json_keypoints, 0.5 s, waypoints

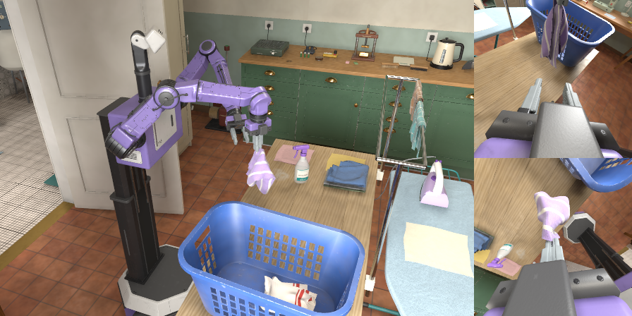R 578 -60 1232, 0 0 -100, -67 -74 0, 2. L 455 99 1156, 49 -69 -53, -82 -57 0, 44. Base. Camera 962 -1373 2032, -29 80 -53, 94 33 -1
{"right": {"points": [577.7, -59.7, 1352.1, 585.2, -51.7, 1232.1, 570.4, -67.9, 1232.1]}, "left": {"points": [396.4, 182.6, 1220.1, 428.6, 81.0, 1156.4, 480.9, 117.7, 1156.4]}, "base": [0.0, 0.0, 0.000]}

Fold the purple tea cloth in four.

{"right": {"points": [577.7, -59.7, 1352.2, 585.0, -51.9, 1232.2, 570.6, -67.6, 1232.2]}, "left": {"points": [391.8, 133.9, 1149.2, 447.8, 34.7, 1102.9, 487.4, 71.3, 1103.7]}}
